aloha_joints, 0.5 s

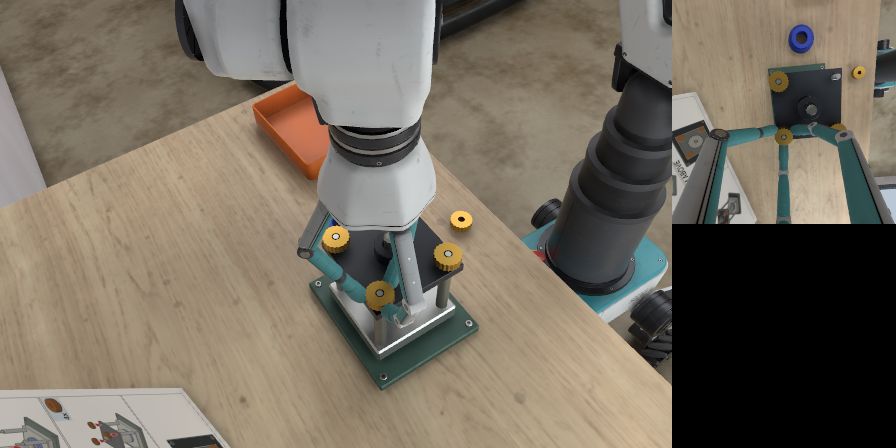R joints 122 -1 -113 58 -56 85 87, 603 135 125, 0 0 -100, -82 57 0, 22, tips 0 -17 199, 14 9 199, -15 8 199. Torso joints 253. Camera 750 373 594, -26 -56 -79, -86 51 -8
[2.134, -0.015, -1.981, 1.010, -0.985, 1.489, 1.511, 0.12, 0.000, -0.017, 0.199, 0.014, 0.009, 0.199, -0.015, 0.008, 0.199, 0.253]

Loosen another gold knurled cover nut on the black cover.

[2.076, 0.000, -1.867, 1.001, -1.098, 1.545, 0.347, 0.04, 0.000, 0.000, 0.193, -0.004, -0.002, 0.192, 0.005, -0.003, 0.191, 0.253]
